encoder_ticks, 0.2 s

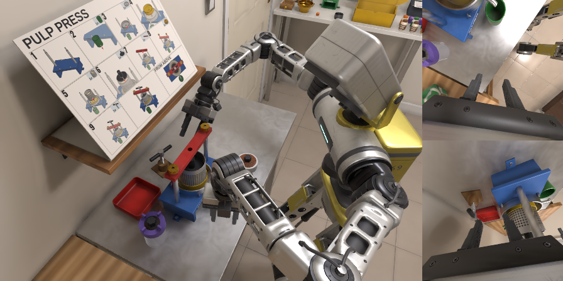R joints 101 58 -104 107 -80 42 -9, 512 -154 150, 40 54 -74, -81 59 -2, 45. L joints 110 49 -100 113 103 -89 -36, 403 184 168, 2 -1 -100, -99 15 -3, 45. Torso joints 399. Base. Camera 439 612 894, -1 -71 -71, -100 2 -1
3201,2710,868,3266,1133,2532,1947,45,3302,2604,910,3332,3222,1039,1639,45,399,0,0,2048

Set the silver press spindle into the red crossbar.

3141,2635,892,3145,1145,2457,1923,45,3275,2681,890,3417,3184,1057,1647,45,399,0,0,2048
